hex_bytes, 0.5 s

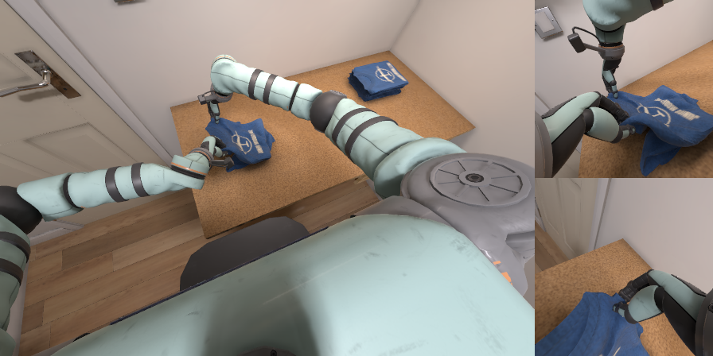R -168 505 460, -2 95 -32, -56 25 79, 0, tips 15 35 103, 19 47 105, 7 46 105. L -125 493 321, 34 89 29, 34 17 -92, 1, tips 14 -35 104, 18 -48 106, 4 -49 105. Base. Camera 1396, 3 91 42, 100 -3 0

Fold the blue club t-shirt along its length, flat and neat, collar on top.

7C87075897B899F7D4FFF800800800800800800800800800A327975E87D96D67FFFFF800800800800800800800800800800800800
